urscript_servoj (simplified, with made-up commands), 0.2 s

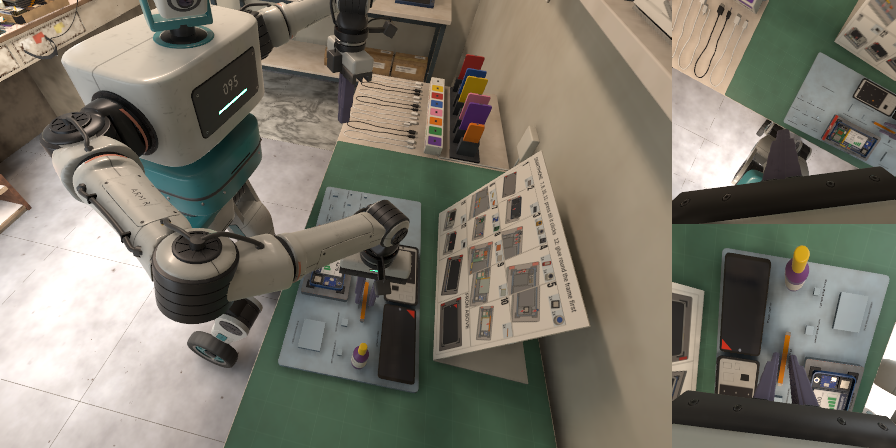R joints 93 27 -108 86 -86 74 -43, 505 -133 829, 0 0 -100, -98 -19 0, 19. L joints 110 53 -81 128 -65 102 -56, 316 197 1042, 0 0 -100, 72 -69 0, 0. Torso joints 335. Base. Camera 530 -505 1505, -18 62 -77, 93 35 6
right: servoj([1.6297, 0.4756, -1.8871, 1.5024, -1.4971, 1.2865, -0.7577])
right: rq_move(218)
left: servoj([1.9194, 0.9316, -1.4147, 2.2318, -1.1335, 1.7800, -0.9752])
left: rq_move(255)
set_torso([0.335])
set_base([0.000, 0.000, 0.0000])

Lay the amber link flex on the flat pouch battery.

right: rq_move(240)
left: rq_move(254)
set_base([0.000, 0.000, -0.0001])
